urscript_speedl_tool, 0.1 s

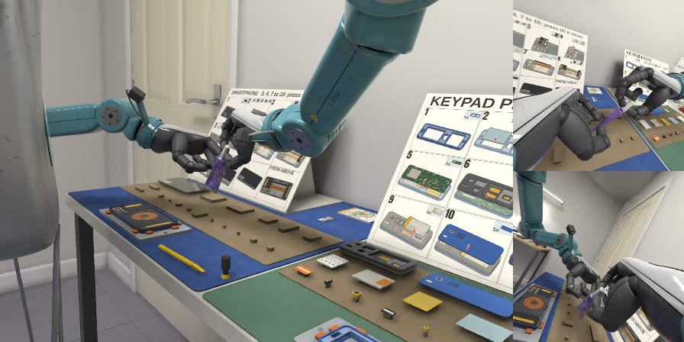R -54 114 716, -49 74 47, -25 -63 74, 1, tips 18 34 106, 19 56 108, 6 45 63. L -78 146 737, 53 54 -66, -78 0 -63, 4, tips 17 -33 107, 18 -60 108, 7 -44 70. Base. Camera 252, 1 19 98, 100 -4 0

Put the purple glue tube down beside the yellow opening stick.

speedl(in_tool([0.000, 0.000, 0.000, 0.00, 0.00, 0.00]), a=5) # right
rq_move(254) # right
set_thumb([0.000, 0.000, 0.000]) # right
set_index([0.000, 0.000, 0.000]) # right
set_middle([0.000, 0.000, 0.000]) # right
speedl(in_tool([-0.001, -0.003, -0.045, 0.00, 0.00, 0.00]), a=5) # left
rq_move(208) # left
set_thumb([0.000, 0.000, 0.000]) # left
set_index([0.000, 0.000, 0.000]) # left
set_middle([0.000, 0.000, 0.000]) # left
set_base([0.000, 0.000, 0.00])
